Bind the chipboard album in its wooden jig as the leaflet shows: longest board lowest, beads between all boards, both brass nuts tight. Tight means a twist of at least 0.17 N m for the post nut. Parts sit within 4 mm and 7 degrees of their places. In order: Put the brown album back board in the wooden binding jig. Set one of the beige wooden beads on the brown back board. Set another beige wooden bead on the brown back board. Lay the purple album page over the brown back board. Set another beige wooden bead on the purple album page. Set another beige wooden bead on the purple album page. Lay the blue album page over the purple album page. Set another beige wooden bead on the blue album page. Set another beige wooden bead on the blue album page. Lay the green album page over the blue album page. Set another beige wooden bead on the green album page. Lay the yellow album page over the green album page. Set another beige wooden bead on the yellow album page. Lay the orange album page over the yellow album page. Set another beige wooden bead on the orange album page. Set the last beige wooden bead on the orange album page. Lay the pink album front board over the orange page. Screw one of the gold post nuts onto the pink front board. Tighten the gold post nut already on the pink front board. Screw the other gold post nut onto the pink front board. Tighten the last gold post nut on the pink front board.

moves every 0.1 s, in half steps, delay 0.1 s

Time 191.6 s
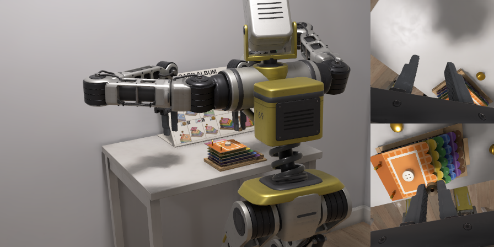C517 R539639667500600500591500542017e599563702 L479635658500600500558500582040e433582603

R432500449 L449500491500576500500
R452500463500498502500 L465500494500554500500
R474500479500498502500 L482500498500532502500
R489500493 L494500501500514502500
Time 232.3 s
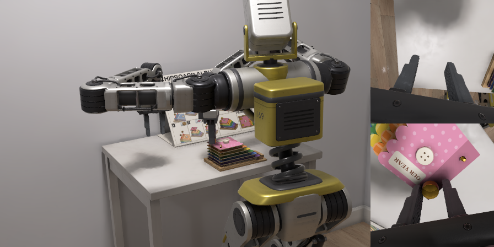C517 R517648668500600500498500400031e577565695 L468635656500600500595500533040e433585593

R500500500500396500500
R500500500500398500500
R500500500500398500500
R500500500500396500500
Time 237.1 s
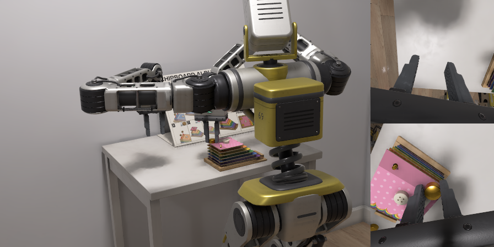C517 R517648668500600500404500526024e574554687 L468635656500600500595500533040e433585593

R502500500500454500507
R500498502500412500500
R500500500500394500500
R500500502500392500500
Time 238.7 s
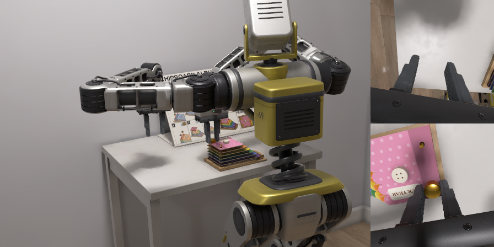C517 R517648668500600500408500461024e576559692 L468635656500600500595500533040e433584593

R500500500500582500500e492476481
R500500500500570500500
R500500500500550500500
R502500502500532500500
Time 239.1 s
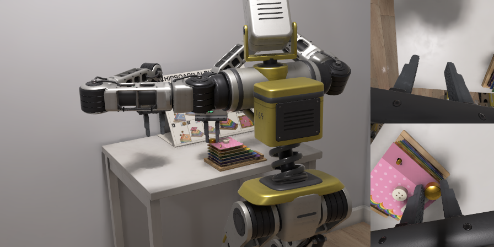C517 R517648668500600500401500517025e575555689 L468635656500600500595500533040e433585593

R502500500500516498500
hold
hold
R500500500500454500515
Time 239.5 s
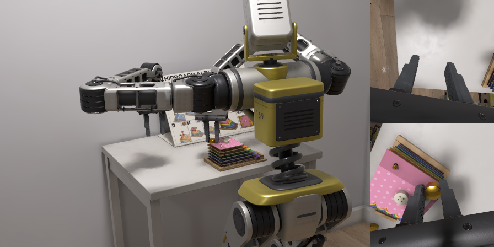C517 R517648668500600500404500527024e574554688 L468635656500600500595500533040e433585593

R502500500500408500507
R500500502500392500500
R500500502500390500500
R500500502500390500500
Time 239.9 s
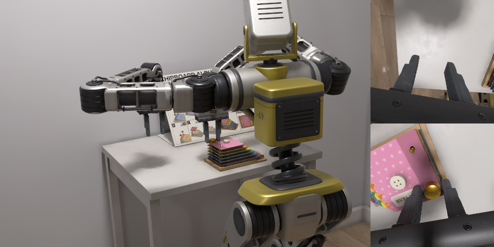C517 R517648668500600500408500462031e576558691 L468635656500600500595500533040e433585593

R500500502500392500500
R500500502500392500500
R500500500500404500469
R500500500500474500500
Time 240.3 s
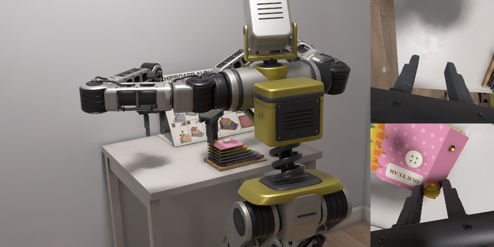C517 R517648669500600500465500406031e578564695 L468635656500600500595500533040e433585593

R500500502500548500500e497484492
R500500500500580500500
R500500498500588500500
R500500498500588500500
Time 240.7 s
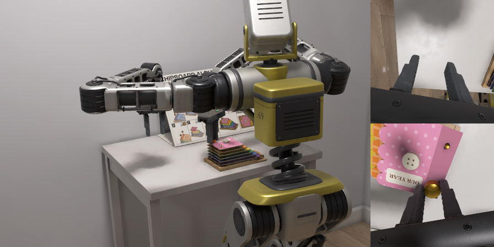C517 R517648669500600500437500422025e577562694 L468635656500600500595500533040e433585593

R500500498500588500500
R500500500500588500500
R500502500500588500500
R500502502500582500500
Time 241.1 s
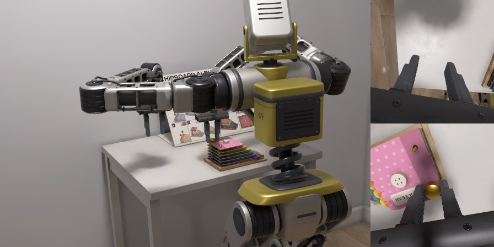C517 R517648669500600500403500477025e576558692 L468635656500600500595500533040e433585593

R500500502500570500500
R502500502500550500500
R502500500500532500500
R502500500
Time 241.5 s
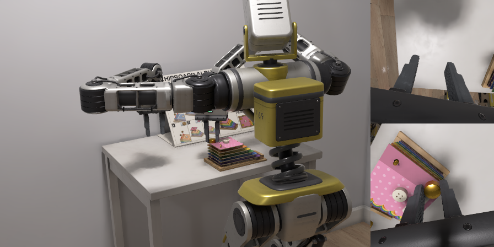C517 R517648669500600500403500522024e575555689 L468635656500600500595500533040e433585593

R502500500500504498500
hold
hold
R502500500500500500515
R502500500500500500513
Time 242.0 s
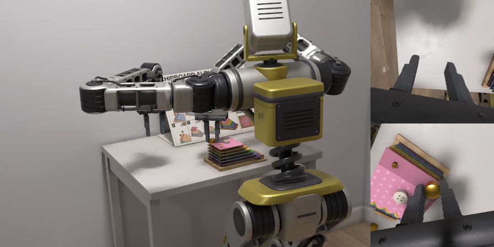C517 R517648669500600500404500526024e575554689 L468635656500600500595500533040e433585593

R500500500
hold
R500492500
R502476500500498500500
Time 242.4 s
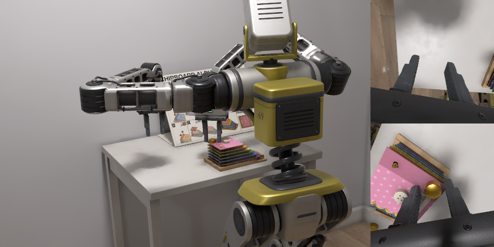C517 R517648669500600500404500527037e575554689 L468635656500600500595500533040e433585593

R515470504500484500500
R533476511500460500500
R552486517500438500500
R565496521500420500500
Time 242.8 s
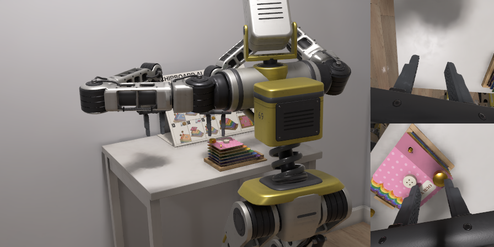C517 R522643670500600500400500506037e580552690 L468635656500600500595500533040e433585593

R573502522500412500500
R575502522500410498500
R575508522500410498500e571510523
R575518522500410500500
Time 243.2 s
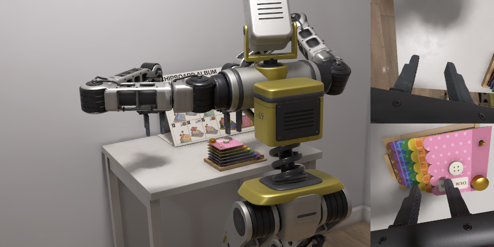C517 R538643675500600500418500443037e596554698 L468635656500600500595500533040e433585593

R575528522500410500500
R575534522500410500500
R575538522502408500500e570524511
R575538522502408500500e571522505
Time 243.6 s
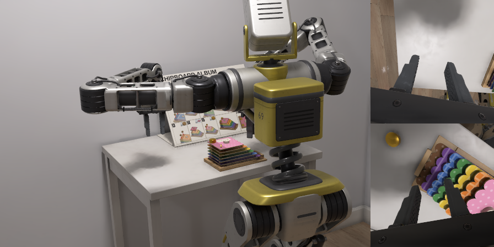C517 R555649680500600500474500404037e613559702 L468635656500600500595500533040e433585593

R573538522500410498500e570524501
R573536522500412498500e578534498
R562530518500426500500e574546494
R543522511500446500500e564546495
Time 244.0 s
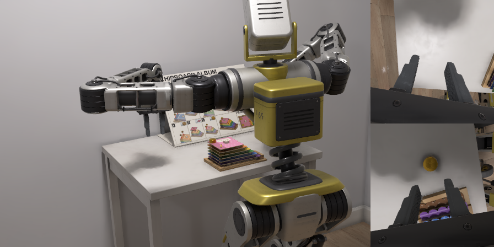C517 R571657685500600500540500408037e629565703 L468635656500600500595500533040e433585593

R525514507500468498500e536532496
Re510512499
R502500502502498500500
hold
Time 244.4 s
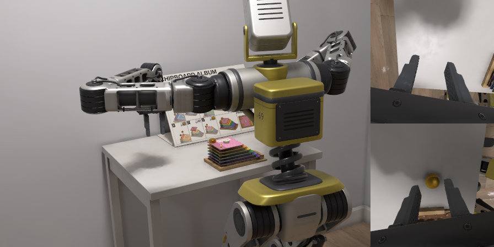C517 R576660687500600500557500418037e638572702 L468635656500600500595500533040e433585593

R500500500
R498510498
R500526498
R500534498
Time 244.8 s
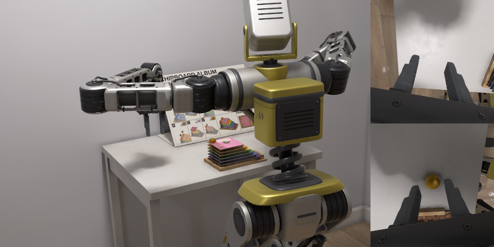C517 R576661686500600500557500418037e638572702 L468635656500600500595500533040e433585593

R500532500e501536506
R500522500e508534503
Re502518500
hold
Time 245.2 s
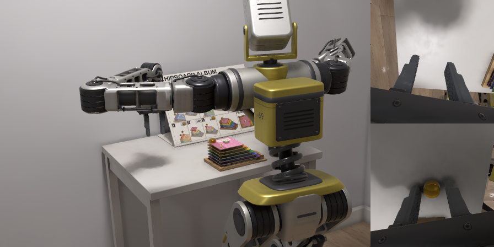C517 R576667686500600500557500418037e637579703 L468635656500600500595500533040e433585593

hold
R500500500498500500463
hold
R500500500500500500500
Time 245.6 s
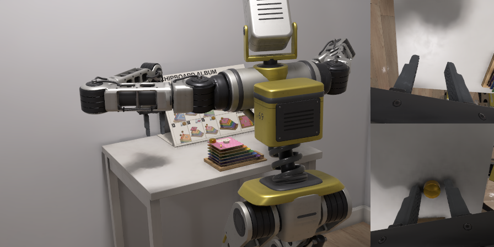C517 R576667686500600500557500418025e638579703 L468635656500600500595500533040e433585593

R500500500
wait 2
R498482498500498500500
R494458497500490500500
R481432490500470500500
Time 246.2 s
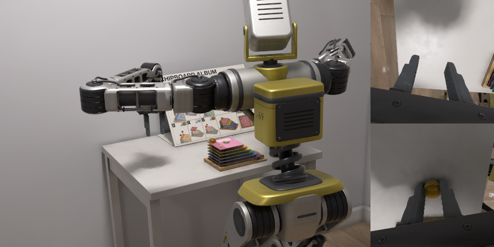C517 R576666686500600500558500418024e638579703 L468635656500600500595500533040e433585593

R468412481500448500500
R457404474500430500500
R451410471500420500500e456444499
R444430468500412498500e442456504
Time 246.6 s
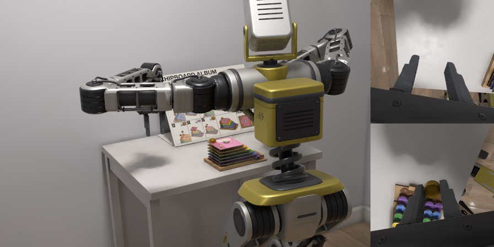C517 R569648683500600500583501444024e634569702 L468635656500600500595500533040e433585593

R440450466500406498500e434474507
R440474464498404500500e428492508
R442492464498406500500e429504510
R442500464500406500500e426510508
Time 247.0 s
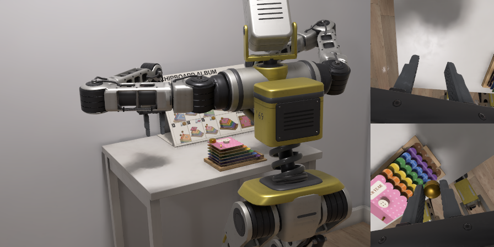C517 R556636675501600500599499512024e620562703 L468635656500600500595500533040e433585593

R440502466500404502500e428512504
R440500466500404502500e430512499
R442500466500404500500e429514495
R442500464500404500500e429518491
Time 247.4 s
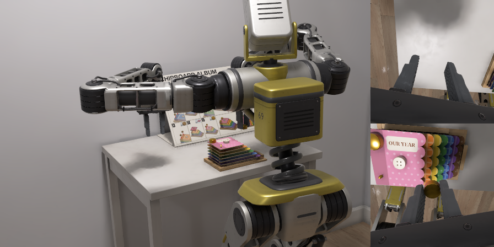C517 R543636667500600500566500575024e603564704 L468635656500600500595500533040e433585593

R442500464498404500500e432518489
R442500466500406502500e436516485
R444500468500410502500e440516482
R457500474500430500500e454512485
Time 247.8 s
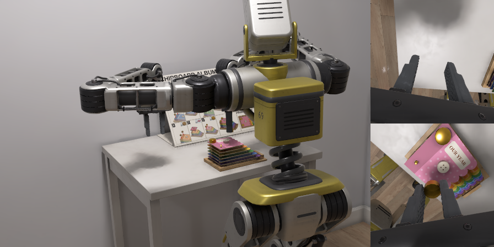C517 R531636659500600500499500600024e588568701 L468635656500600500595500533040e433585593

R472500483500454500500
R485500492500476502500
hold
hold
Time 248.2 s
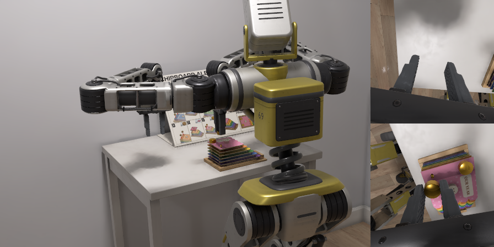C517 R524636655500600500461500592024e580570698 L468635656500600500595500533040e433585593

hold
hold
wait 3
R500520500
R502540500
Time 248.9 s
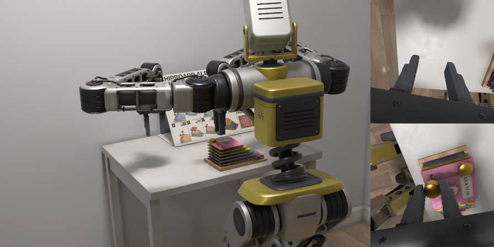C517 R524637655500600500461500592024e580570698 L468635656500600500595500533040e433585593

R502540498
R500532500
R500526500
R500520500
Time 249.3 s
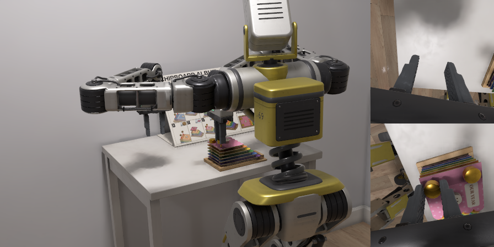C517 R524645655500600500461500592024e579574699 L468635656500600500595500533040e433585593

R500514500
R500510500500508500500
R500504500500544500500
R500502500500582500500
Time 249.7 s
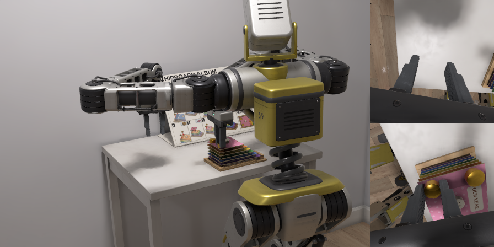C517 R524648655500600500468500595024e579576699 L468635656500600500595500533040e433585593

R500502500500600500500
R500502502500602500500e498488496
R500502502500602500500
R500502500500604500500
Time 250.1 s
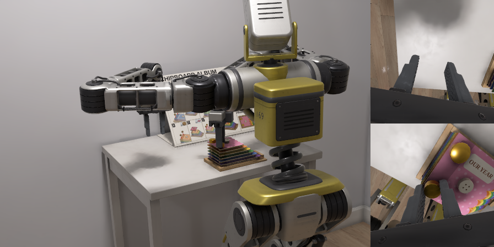C517 R524648655500600500540500592024e578574698 L468635656500600500595500533040e433585593

R500502500500604500500
R500502500500604500500
R500502500500602500500e500484496
R500502500498602500500
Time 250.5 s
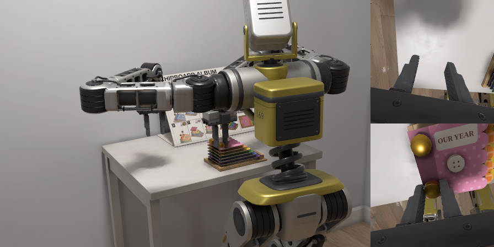C517 R524648655500600500594500535024e578573698 L468635656500600500595500533040e433585593

R500502500500604500500
R502502500500604500500
R502502500500602500500
R500502500500602500500e497482494
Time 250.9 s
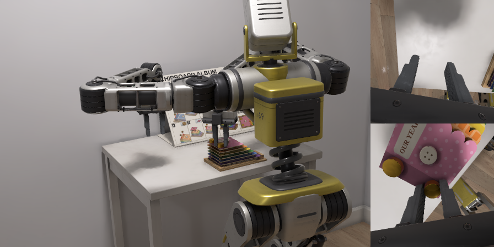C517 R524648655500600500591500459024e578570697 L468635656500600500595500533040e433585593

R500502500500602500500
R500502500500604500500
R500502500500604500500
R500502498500602500500
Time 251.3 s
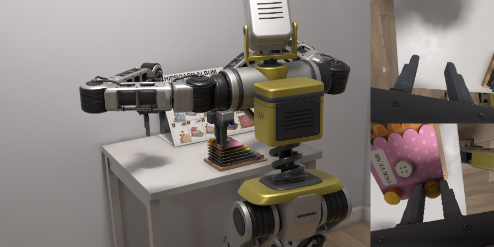C517 R524648655500600500535500406024e578566696 L468635656500600500595500533040e433585593

R500502498500602500500e495480488
R500502498500604500500
R500502498500604500500
R500502500498602500500
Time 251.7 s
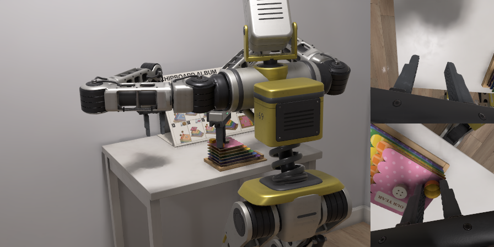C517 R524648655500600500458500409024e577562694 L468635656500600500595500533040e433585593

R500502500498602500500e492476485
R500502500500604500500
R500502500500604498500
R500502500500602498500
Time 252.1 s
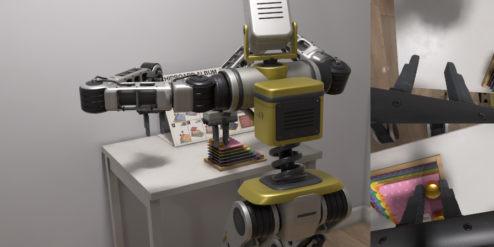C517 R524648655500600500406500466024e575557691 L468635656500600500595500533040e433584593

R500502500500602500500
R500502500500596500500
R500502500500560498500
hold
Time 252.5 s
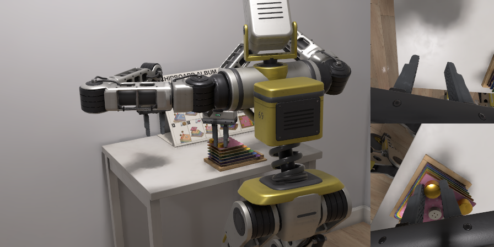C517 R524648655500600500407500536024e574551687 L468635656500600500595500533040e433584593

hold
R500502500500500500500
hold
hold
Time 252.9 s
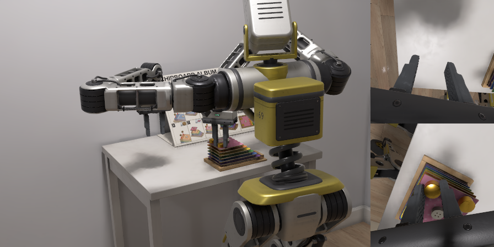C517 R524648655500600500408500540024e574551686 L468635656500600500595500533040e433584593

R500502500500454500514
R500502500500410500507
R500502500500398500500
R500500500500398500500
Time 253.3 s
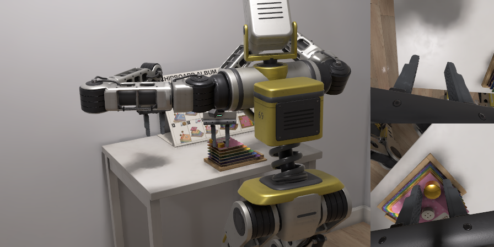C517 R524648655500600500400500498031e574554688 L468635656500600500595500533040e433585593

R500498500500396500500
R500500500500396500500
R500500500500398500500
R500500500500398502500
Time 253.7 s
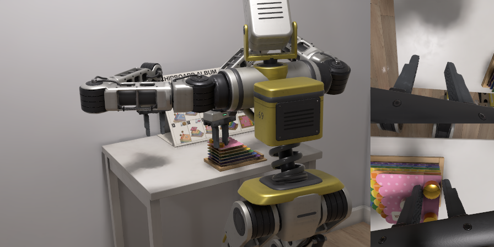C517 R524648655501600500431500427031e576559692 L468635656500600500595500533040e433584593

R500500500500398502500
R500500500500398500500
R500500500500396500500
R500500500500396500500e503512506
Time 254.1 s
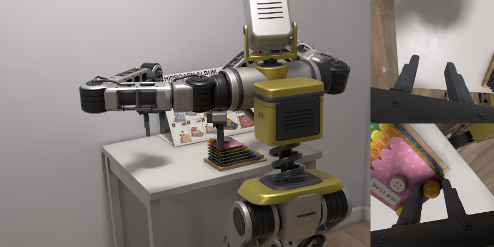C517 R524648655500600500502500400031e577564695 L468635656500600500595500533040e433584593

R500500500500398500500
R498500500500398500500
R500500500500398500500
R500500500500398500500
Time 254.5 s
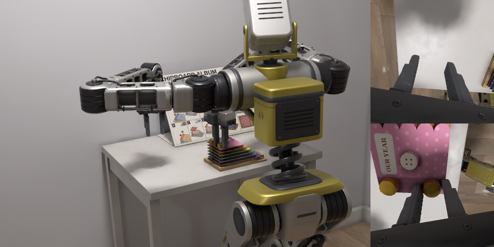C517 R524648655500600500573500431031e577568696 L468635656500600500595500533040e433585593

R500500500500396500500
R500500500500396500500
R500500500500398500500
R500500500500398500500e502504502
